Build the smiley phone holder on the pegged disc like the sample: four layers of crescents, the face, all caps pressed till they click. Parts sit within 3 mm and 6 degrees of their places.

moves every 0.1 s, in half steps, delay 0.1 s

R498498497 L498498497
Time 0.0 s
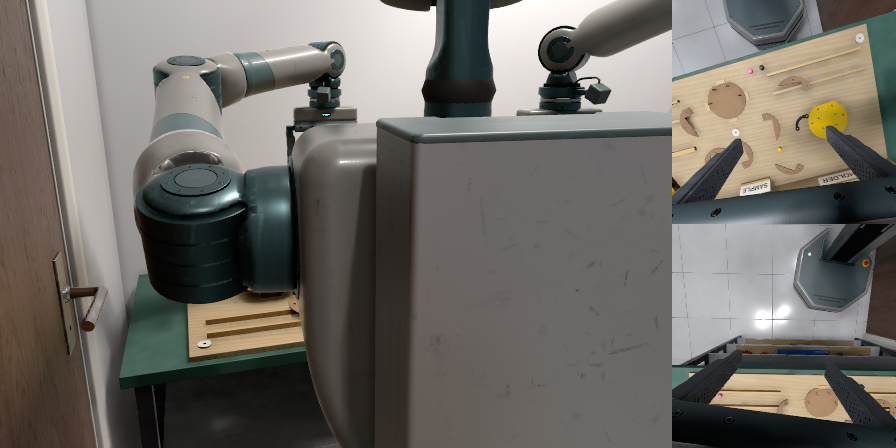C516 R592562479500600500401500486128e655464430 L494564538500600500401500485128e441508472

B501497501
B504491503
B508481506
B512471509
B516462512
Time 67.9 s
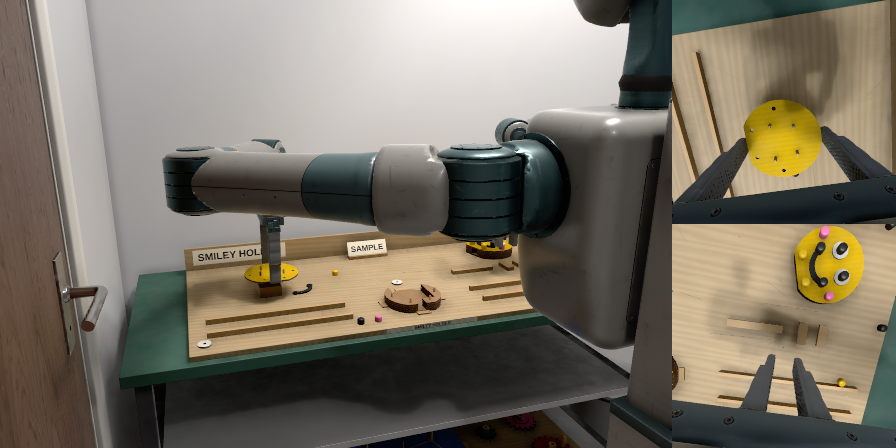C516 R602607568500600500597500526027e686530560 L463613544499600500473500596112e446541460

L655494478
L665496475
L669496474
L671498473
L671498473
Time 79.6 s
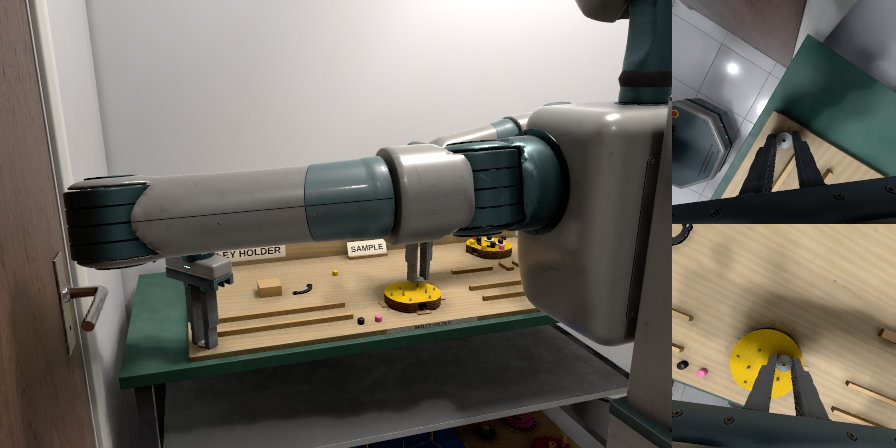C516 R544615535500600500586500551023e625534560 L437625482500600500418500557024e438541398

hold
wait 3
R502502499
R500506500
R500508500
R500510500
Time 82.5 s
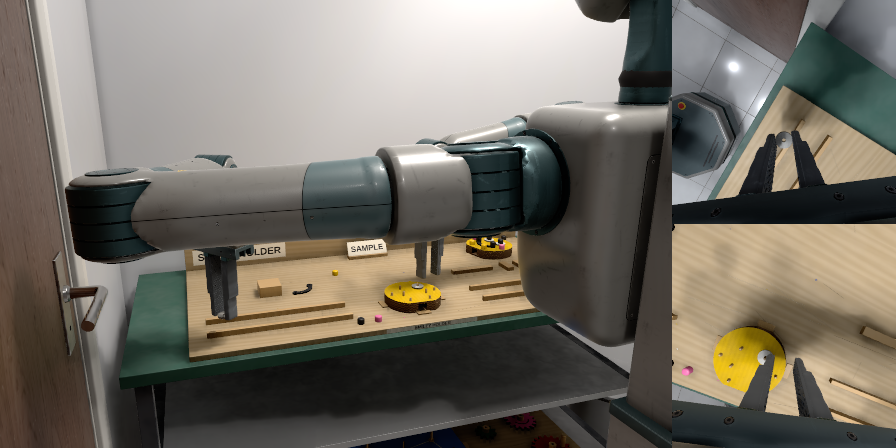C516 R553614541500600500587500550026e635534562 L449612488500600500418500557024e438540404

R645498585500504500500e649496510 L653498575e500512631
R646498586e646496502 L653498575e508510643
R646498589500504500500e645496491 L653498575
R646498589e638498484 L653498575
R646498589502504499500e634500477 L653498575
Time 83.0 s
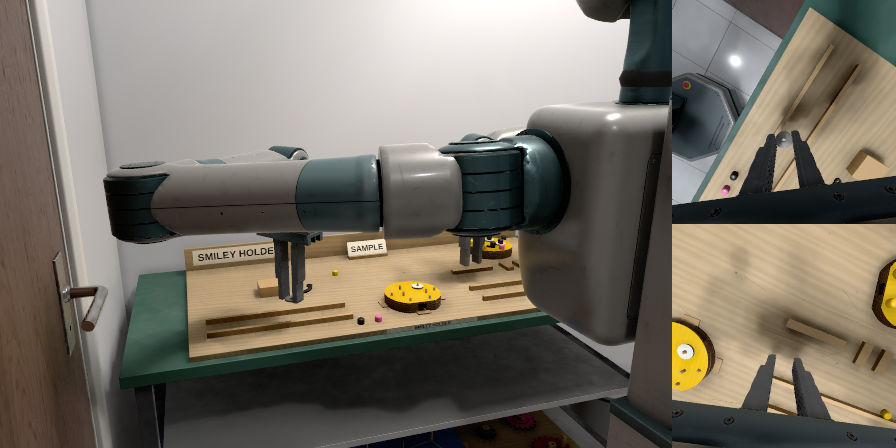C516 R581614559500600500588500548026e666533564 L479611504500600500418500557024e438542430

R647498588502504499500e629500470 L653498575
R647498588e622502466 L653498575
R647498588500504500500e611502463 L653498575
R646498589e604504460 L651498574
R645500587500504500500e593506460 L644500571
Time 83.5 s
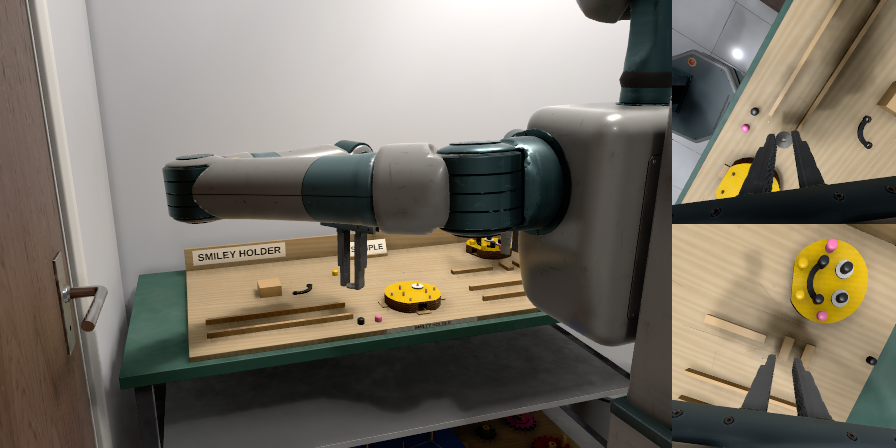C516 R611614578500600500589500546026e693533558 L510611520500600500418500557024e448545463

R640510583502504499500e576506463 L620508558
R628520576 L589518542
R599530559 L551520523
R566530539502502499500 L523514512
R536524520
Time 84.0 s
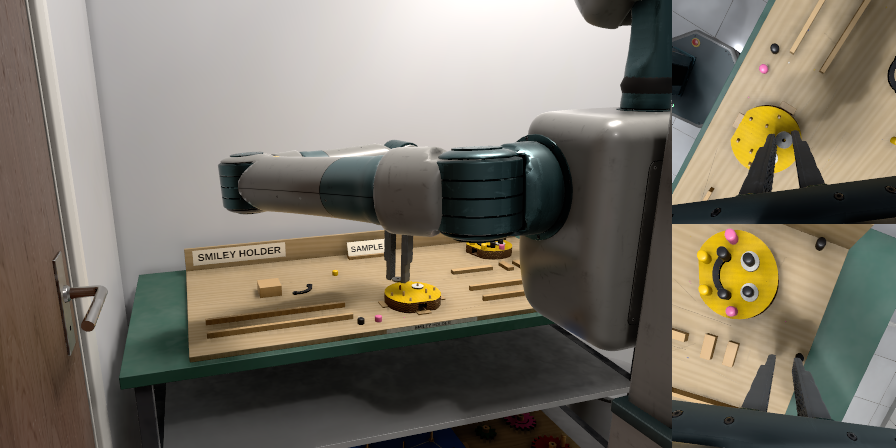C516 R638617595499600500590501544026e710535551 L533614532500600500418500557024e462548485

hold
hold
hold
hold
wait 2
R498498497
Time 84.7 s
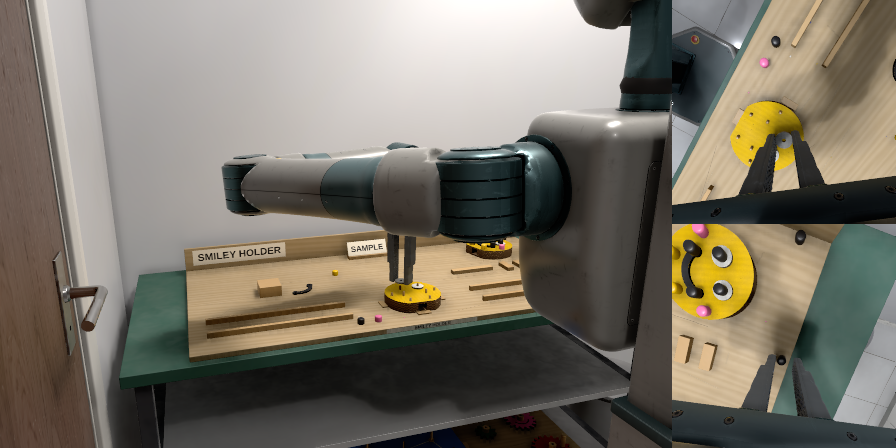C516 R643620598500600500590500543026e712537550 L534615533500600500418500557024e463549486

R495498496 L497500495
hold
R496496498
hold
L499498498
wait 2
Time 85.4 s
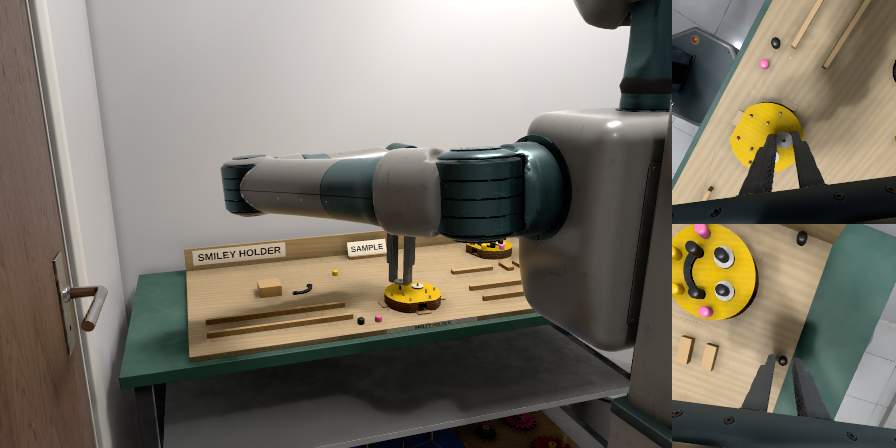C516 R642620598500600500590500543026e711537550 L534615532500600500418500557024e463549486

R498500497 L499500498
R497504495 L498504497
R497508495 L498508497
R499512494 L498510497
R500512496 L499510498
R501512497 L499510498
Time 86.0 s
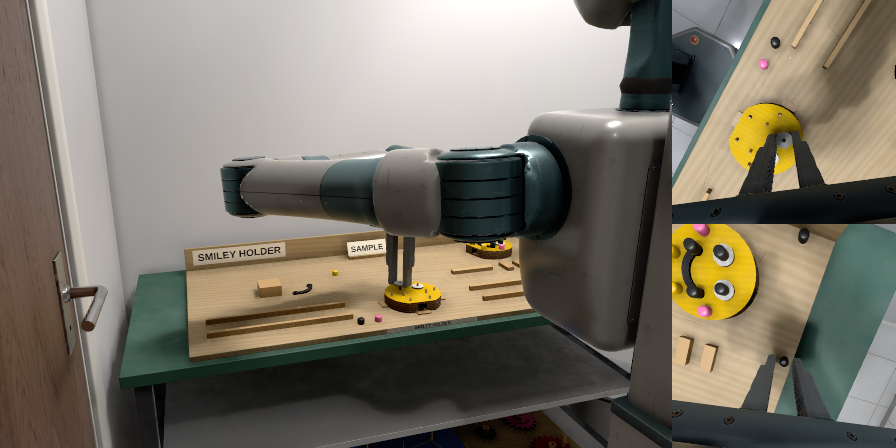C516 R642622598500600500590500543026e711537550 L534616532500600500418500557024e463550486

R499508498 L499510498
L499510498
L499508498
hold
hold
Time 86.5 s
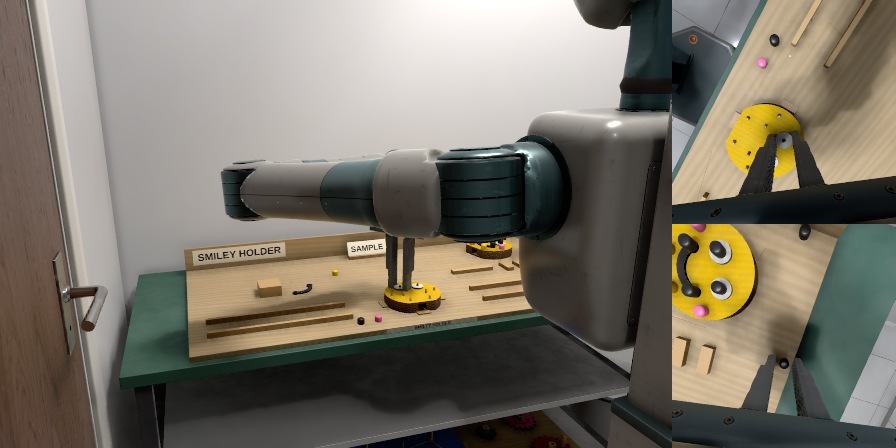C516 R642624598500600500590500543026e711538550 L534619532500600500418500557024e463551485

hold
R501498497500500500474
hold
hold
hold
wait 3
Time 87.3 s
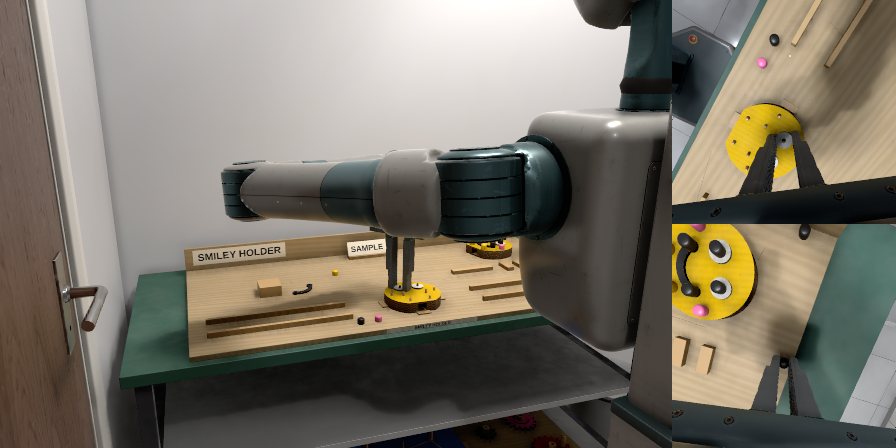C516 R642624598500600500590500543013e711538550 L534619532500600500418500557024e463552485

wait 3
L501498497500500500510
L501498497500500500508
hold
hold
L499490498
L499474498
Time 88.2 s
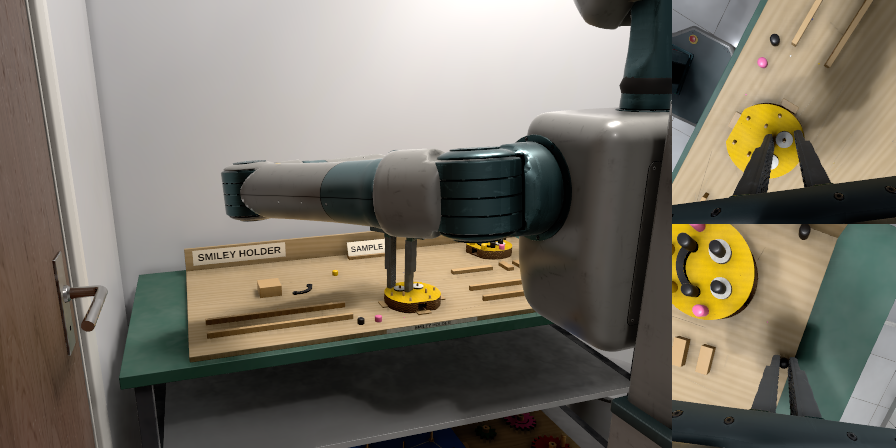C516 R642624598500600500590500543013e711538550 L534619532500600500418500557032e463552485

L491466501
L474470504
L442482512
L403492522500502500500
L370498532500502500490
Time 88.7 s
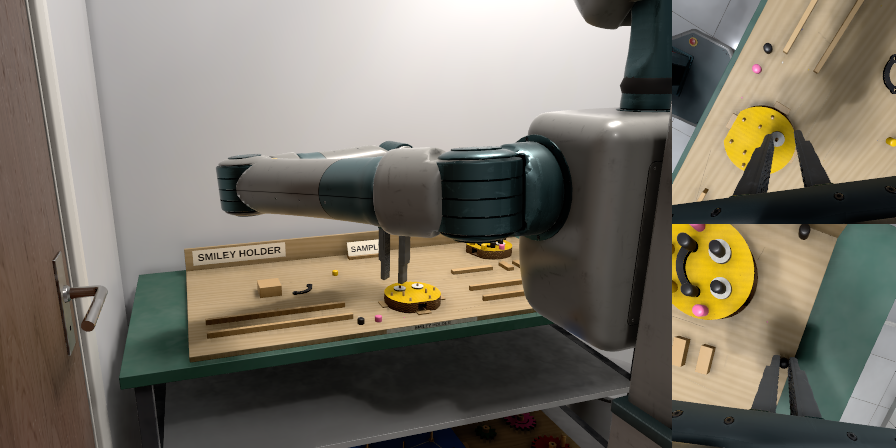C516 R642624598500600500590500543013e711538550 L529614534500600500418500557032e461549484

L350498538
L339500540
L337502541501502502500e466488448
R499498498 L349514536
L369534531
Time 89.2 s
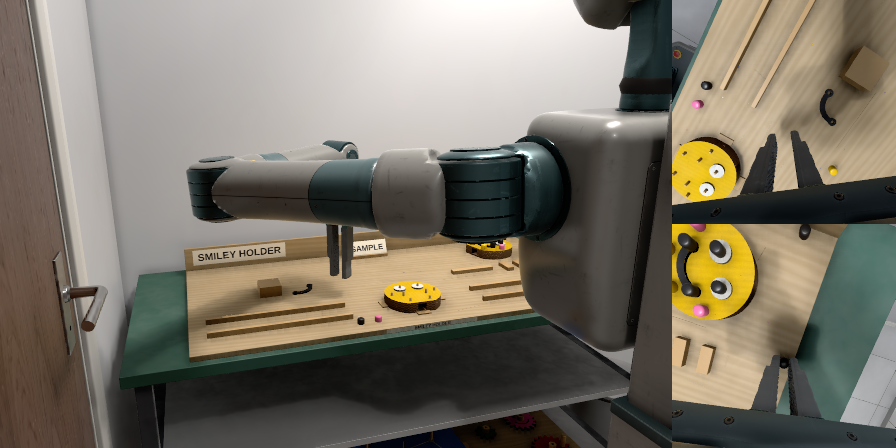C516 R642624598500600500590500543013e711538550 L498614542501600499418501558022e452548471

L403540522501502502500
L442534512
L473518505
hold
hold
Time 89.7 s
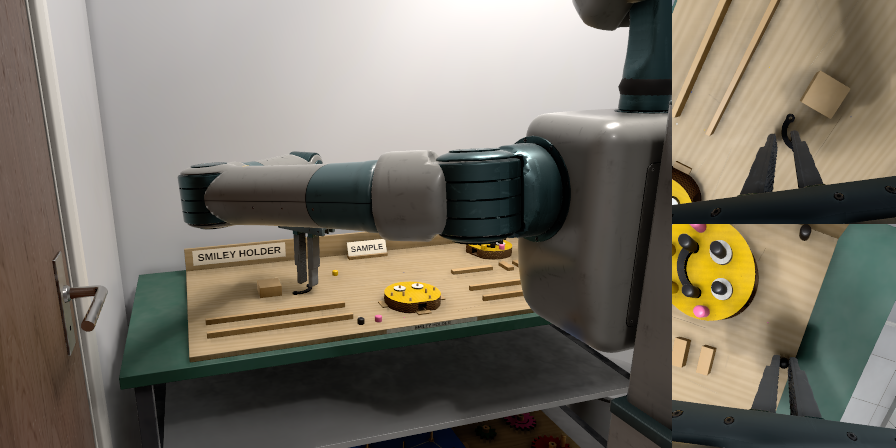C516 R642624598500600500590500543013e711538550 L482621545500600500419501559022e450549467

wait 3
L502498499
hold
L502498499
L502498499
hold
hold
L499502498
L498506497502498499500
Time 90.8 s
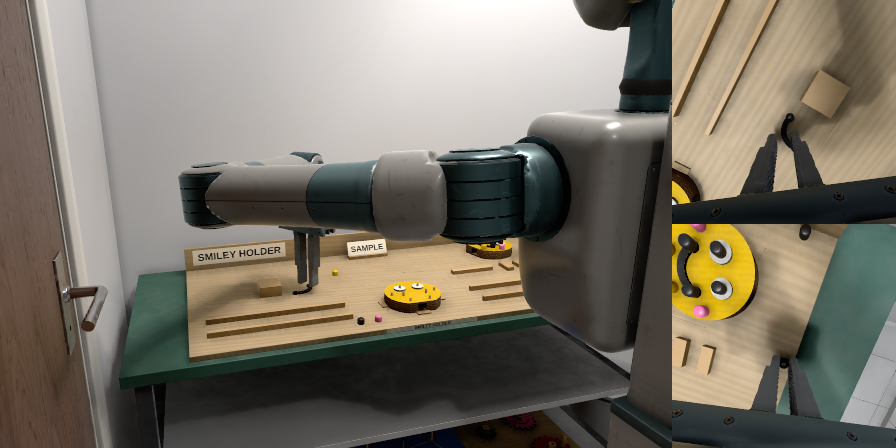C516 R642624598500600500590500543013e711538550 L482621546500600500419500559022e450549467

L496516498
L495520496500496500500
L498520497
L499516498
hold
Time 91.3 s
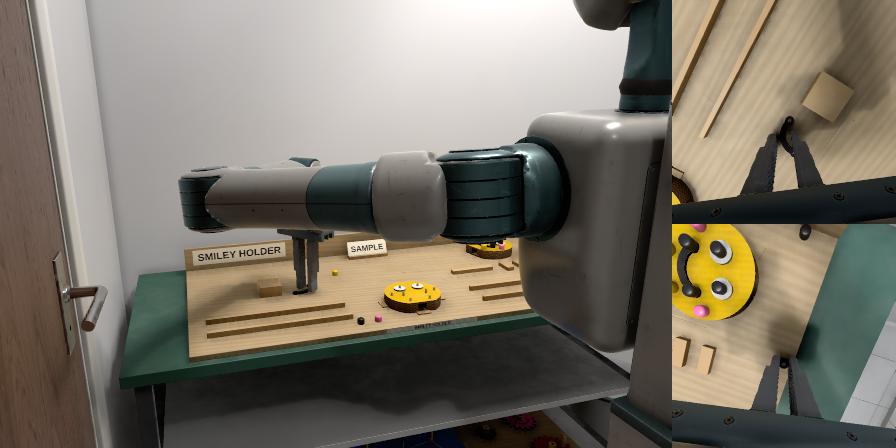C516 R642624598500600500590500543013e711538550 L481624546500600500418500557022e450551466

L501504497
hold
L501498497502500499486
hold
hold
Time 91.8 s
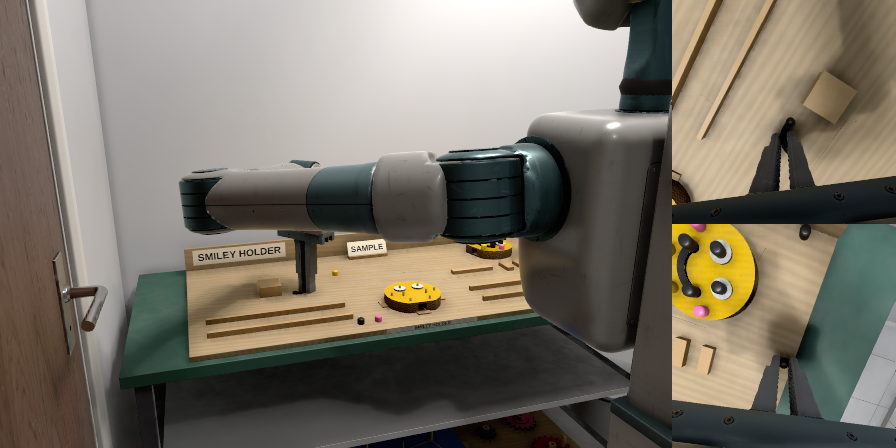C516 R642624598500600500590500543013e711538550 L481625546500600500418500557011e450552466

hold
L501498497500500500496
L501498497500500500504
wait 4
L503476498501502502500
L513452494500504500500
L540426485500512500500
L573422470500522500500
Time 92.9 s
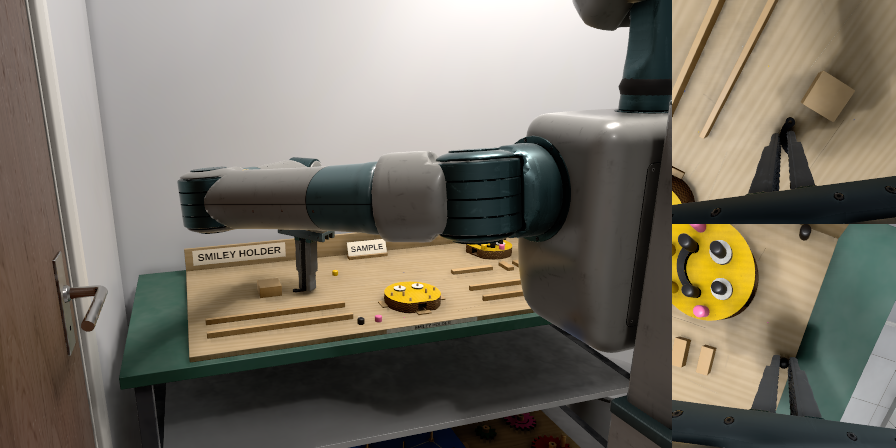C516 R642624598500600500590500543013e711538550 L482622545500600501418500558011e449550466

L609438457500534500500e510474520
L637466445500544500500e517484532
L650486439497548499500
L655498436497550499500
L658498436499550498500
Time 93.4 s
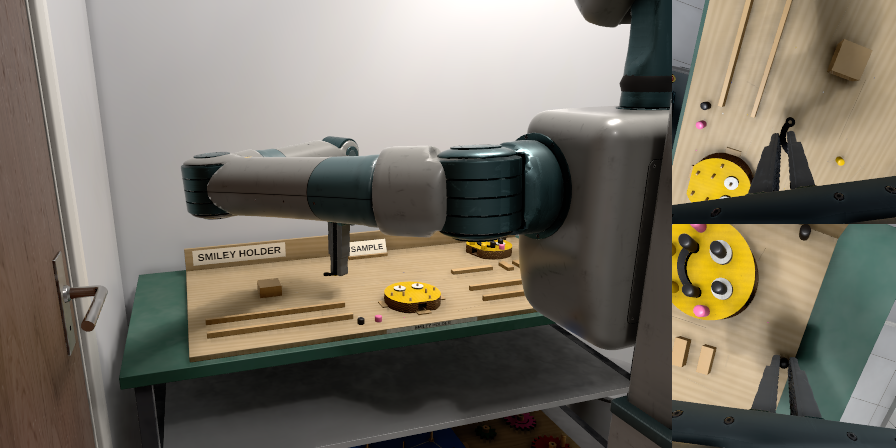C516 R642624598500600500590500543013e711538550 L503612537499600501434499575011e451546470

L658500436499550498500
L648500440499548498500
L631504446499542498500
L597514460499530498500e544512553
L561522472499520498500
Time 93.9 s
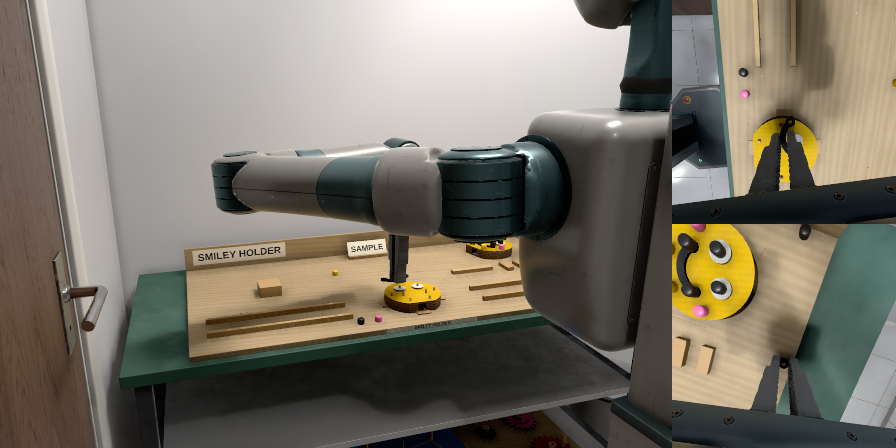C516 R642624598500600500590500543013e711538550 L534612526500600501463499593011e461548484

L528520485
hold
hold
L501500497
hold
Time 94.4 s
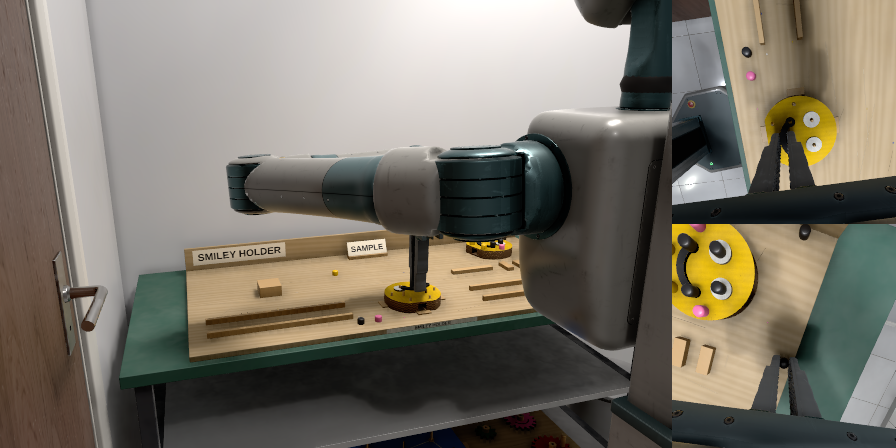C516 R642624598500600500590500543013e711538550 L542615522500600500471500596011e465549488

hold
L499500498
L499504498
L499508498
L499510498
L499510498
L499510498
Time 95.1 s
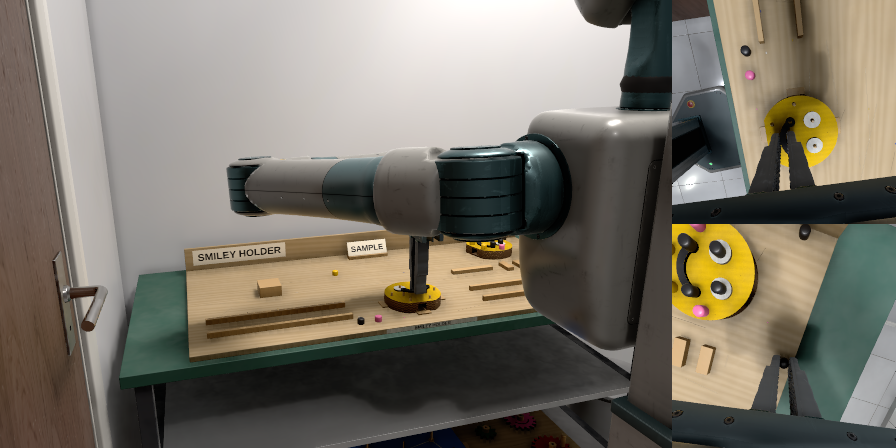C516 R642624598500600500590500543013e711538550 L542617523500600500471500596011e465550488

L501510497
L501512497
L499510498
hold
hold
